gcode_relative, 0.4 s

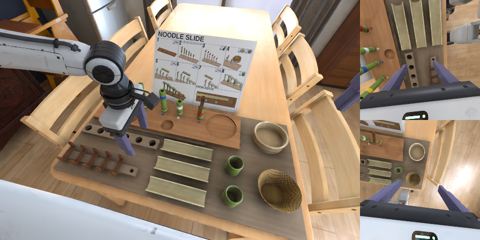R 409 -285 1074, 0 0 -100, 0 -100 0, 128. L 365 210 854, 1 0 -100, -100 1 -1, 90. Base. Head 14 52. Camera 143 18 1279, 60 15 -79, 24 -97 0

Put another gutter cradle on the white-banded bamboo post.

T2 G91 G1 X-50.6 Y53.3 Z-50.8
